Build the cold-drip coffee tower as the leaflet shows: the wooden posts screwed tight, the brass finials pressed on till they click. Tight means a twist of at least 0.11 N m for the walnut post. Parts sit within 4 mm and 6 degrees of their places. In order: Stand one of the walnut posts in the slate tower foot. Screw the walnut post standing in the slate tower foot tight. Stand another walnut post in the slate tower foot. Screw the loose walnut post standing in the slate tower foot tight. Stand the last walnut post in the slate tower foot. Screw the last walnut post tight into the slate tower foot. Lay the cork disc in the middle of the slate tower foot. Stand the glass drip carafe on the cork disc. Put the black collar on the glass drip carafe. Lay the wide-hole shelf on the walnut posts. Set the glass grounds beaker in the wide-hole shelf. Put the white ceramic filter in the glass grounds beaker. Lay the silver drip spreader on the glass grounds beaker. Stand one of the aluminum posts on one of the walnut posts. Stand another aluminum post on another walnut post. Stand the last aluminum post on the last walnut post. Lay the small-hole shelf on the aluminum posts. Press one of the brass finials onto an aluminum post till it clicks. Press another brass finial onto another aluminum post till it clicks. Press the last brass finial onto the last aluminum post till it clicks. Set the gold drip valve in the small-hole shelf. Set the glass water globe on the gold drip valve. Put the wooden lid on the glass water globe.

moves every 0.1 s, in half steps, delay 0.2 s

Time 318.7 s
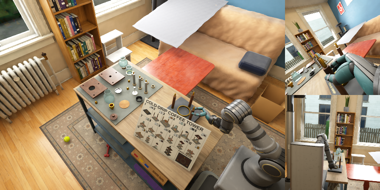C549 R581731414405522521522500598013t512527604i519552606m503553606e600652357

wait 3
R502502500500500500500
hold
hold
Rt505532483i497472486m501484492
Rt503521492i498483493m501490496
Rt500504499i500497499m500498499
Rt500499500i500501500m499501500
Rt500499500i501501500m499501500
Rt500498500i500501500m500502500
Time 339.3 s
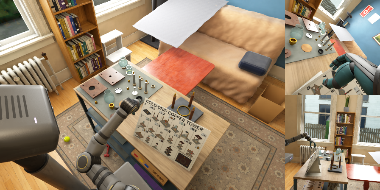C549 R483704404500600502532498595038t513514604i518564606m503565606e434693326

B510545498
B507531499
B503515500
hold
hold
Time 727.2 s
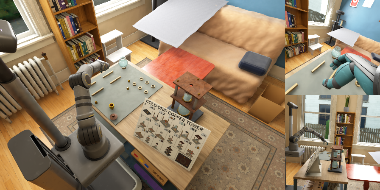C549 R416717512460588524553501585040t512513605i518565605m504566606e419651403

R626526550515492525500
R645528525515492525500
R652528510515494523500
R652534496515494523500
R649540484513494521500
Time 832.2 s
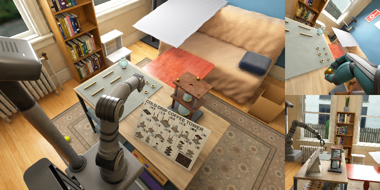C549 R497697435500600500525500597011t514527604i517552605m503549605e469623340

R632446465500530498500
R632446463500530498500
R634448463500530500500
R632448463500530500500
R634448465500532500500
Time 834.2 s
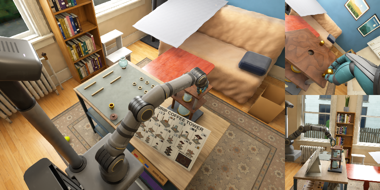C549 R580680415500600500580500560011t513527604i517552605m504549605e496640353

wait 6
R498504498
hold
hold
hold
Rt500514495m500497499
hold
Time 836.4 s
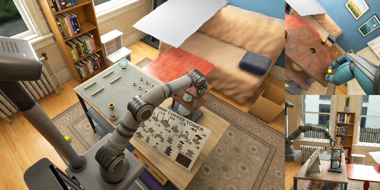C549 R580683414501600500580499560011t512527604i517552605m504549605e495639353

R500516500
R500514500
hold
hold
hold
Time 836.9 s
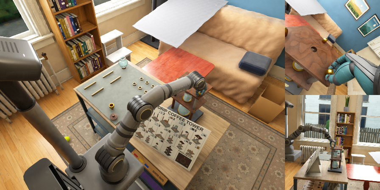C549 R580685414501600500580499560011t512527604i517552605m504549605e495639353

R500502500500500500500
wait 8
Rt501507498i500494498m500499499
Rt500499500i500501500m500501500
hold
Rt500499500i500502500m500502500
Rt500498500i500502500m500502500
Rt500497500i500503500m500504500
Rt500491500i500508500m500511500
Rt500486500i500513500m500516500
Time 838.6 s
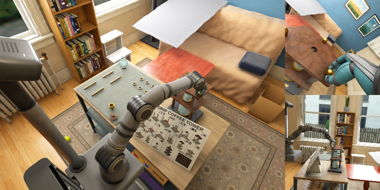C549 R579685414501600500580499560017t512524604i517555605m503552605e494639353

Rt500483500i500517500m500517500
Ri500512500m500513500
hold
hold
Rt501499500
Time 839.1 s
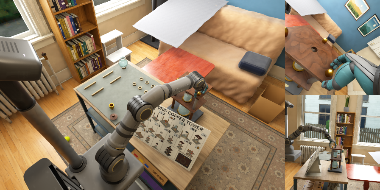C549 R579685414501600500580499560053t512506604i517573606m503572605e494639353

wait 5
R500504498
R500506498500500502500
hold
hold
R500490498
R500472498
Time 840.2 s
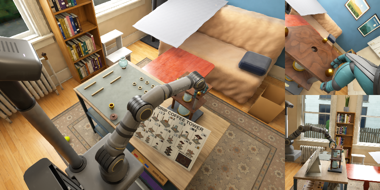C549 R579685414500600500580500560056t513505604i517573605m503574605e495639353

R492450500502502502500
R476434503506504504500
R446436507512506509500
R409450511519510513500
R385482516521510515500
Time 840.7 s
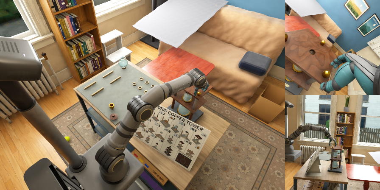C549 R578677415499600502581500559056t513505604i517573605m503574605e493637352

R373514522519508513500
R373542526512506509500
R374558528
R376566528502502504500
R378570528
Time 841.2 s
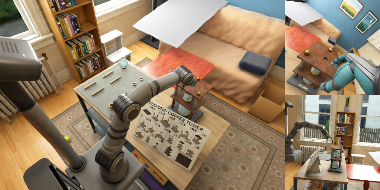C549 R555676419492599514584499554056t513505604i517573605m503574605e478626344

R378572530502500502500
R378572530
R378572530502500502500
R378572530502500502500
R380572528
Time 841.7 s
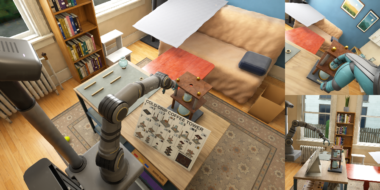C549 R531690425491598515585499553056t513505604i517573605m503574605e469623341

R378572528504502504500
R379574526506502504500
R379574524506504504500
R381574522508504504500
R379574522508504506500
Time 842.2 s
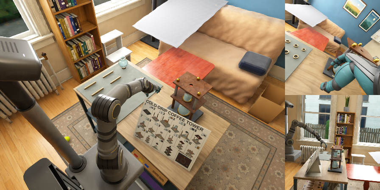C549 R506703431490598517585499553056t513505604i517573605m503574605e462623343

R379574520510504507500
R379576518512504507500
R381576516512506507500
R381576516514506507500e400538529
R381576514514508509500e391548522
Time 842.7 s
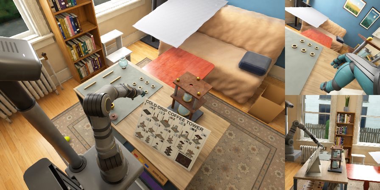C549 R482718435487596523586499550056t513505604i517573605m503574605e450627349

R379576514516508509500e381558516
R381576512518508509500
R381576510518508509500
R387572508518506509500
R398566507516506509500
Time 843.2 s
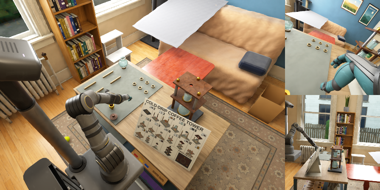C549 R458733438484593533589499546056t513505604i517573605m503574605e427639353

R418554506514506509500
R442542503510504507500
R466526502
R484514501504500502500
hold
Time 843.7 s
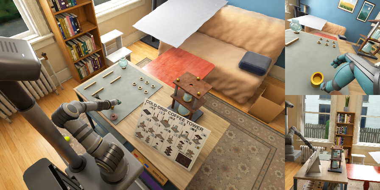C549 R440744440480588543591500542056t513505604i517573605m503574605e413651351

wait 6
R504502500
hold
hold
R504502500
hold
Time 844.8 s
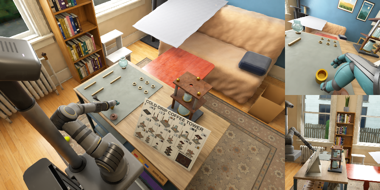C549 R439744440480588544591500542056t513505604i517573605m503574605e412652351

hold
R500514508
R495526514
R493538522
R491542524
R493538522
R493530516
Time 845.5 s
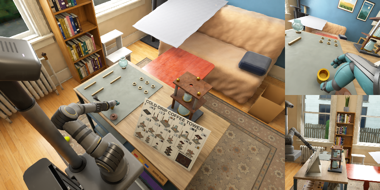C549 R438748442480588543591500542056t513505604i517573605m503574605e411656354

R497520510
hold
hold
hold
hold
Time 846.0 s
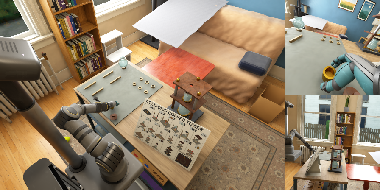C549 R437753445480588543591500542056t513505604i517573605m503574605e411660356

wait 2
Rt500506500i500496500m500495500
hold
Ri500496500m500495500
Rt500505500i500495500m500495500
Rt500504500m500495500
Rt500504500i500495500m500495500
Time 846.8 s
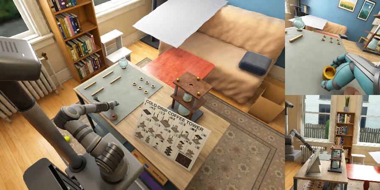C549 R436753445480588544591500542047t513510604i517569605m503569605e411660356

Rt500504500i500495500m500495500
Rt500504500i500495500m500495500
Rt500504500i500495500m500495500
Rt500499500i500494500m500498500
Rt500502500i500498500m500499500
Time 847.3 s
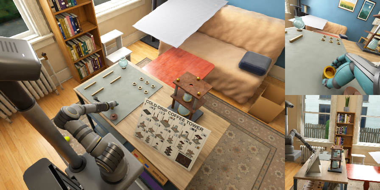C549 R436753445480588544591500542035t513515604i517562606m503561605e411660356

Rt500508499i500496499m500498499
Rt501515498i500494498m500497499
Rt501515497i500492498m500496499
Rt501515497i500491498m500495499
Rt500510498i500493499m500496499
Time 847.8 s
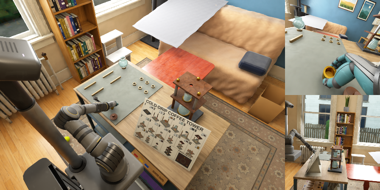C549 R436753445480588544591500542032t513516605i518560605m503561605e411660356

R504490500
R506470500500502500500
R522446497
R546426494500504500500
R577414492500506500500
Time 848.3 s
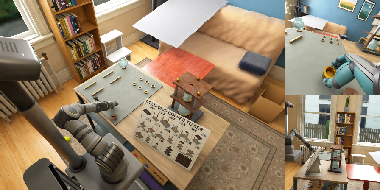C549 R437749445480588544591500542032t513516604i518560606m503561605e412657355

R601410491500508500500t501512498i499492498m501495499
R615412488500508500500t501514498i499491498
R621414488500508500500m500494499
R621416486500508500500t501515497
R621414486500508500500
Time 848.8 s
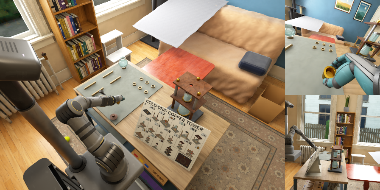C549 R455732443482588545593500538032t513516605i517560605m504560605e423642353

R623414486500510500500
R623414486500510500500
R623414486500510500500
R623414486500508500500
R623414488500508500500
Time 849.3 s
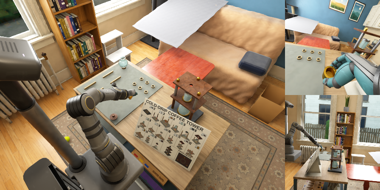C549 R479714441485588545595500532031t513516605i517560605m503560606e441629349

R623414488500508500500
R623414488500508500500
R623416486500508500500
R625418486500508500500
R627420486500508500500
